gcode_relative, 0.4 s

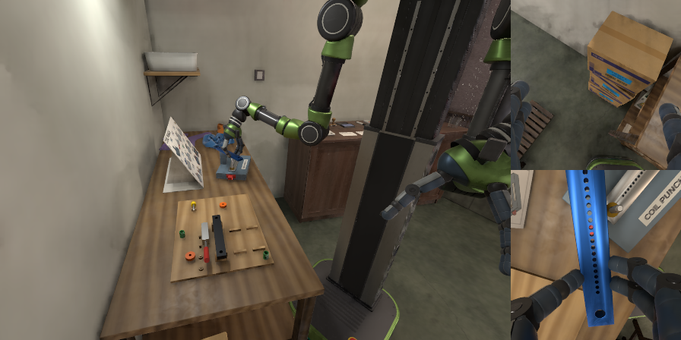R 237 -600 166, -1 -4 -100, -100 7 1, 23, tips 0 -20 144, 12 20 146, -12 20 146. L 502 240 382, 64 0 -77, 0 -100 0, 126, tips 0 75 145, 12 -74 147, -12 -74 147. Base. Camera 889 239 618, -62 -64 -45, -73 69 2

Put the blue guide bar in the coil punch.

T1 G91 G1 X-26.4 Y-33.5 Z3.1 A-0.5 B-0.2 C-16.6 S8.8
